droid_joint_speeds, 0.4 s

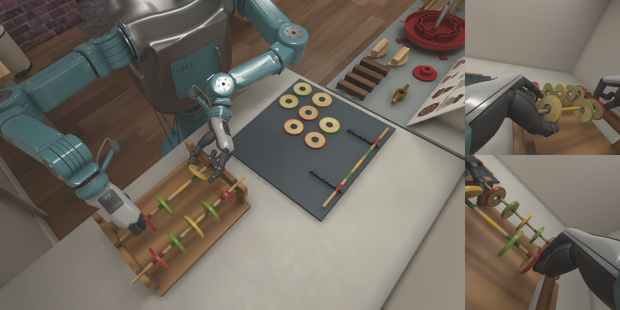R joints 121 78 -96 97 86 -63 14, 574 -438 117, 0 0 -100, 99 12 0, 0, tips 15 37 125, 16 55 126, 6 44 67. L joints 96 -2 -87 91 23 -56 139, 553 -240 123, 10 -86 -51, -99 -12 0, 41, tips 15 -8 124, 15 -84 125, 6 -44 67. Torso joints 167. Base. Camera 921 -379 742, -47 30 -83, 62 78 -7

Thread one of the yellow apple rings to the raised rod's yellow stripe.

[-0.05, 0.00, -0.02, 0.01, -0.03, 0.07, 0.02, 1.00, 0.000, 0.000, 0.000, 0.000, 0.000, 0.000, 0.000, 0.000, 0.000, 0.14, -0.18, -0.06, -0.21, 0.35, -0.17, -0.28, 0.72, 0.000, 0.000, 0.000, 0.000, 0.000, 0.000, 0.000, 0.000, 0.000, 0.001, 0.000, 0.000, 0.000]
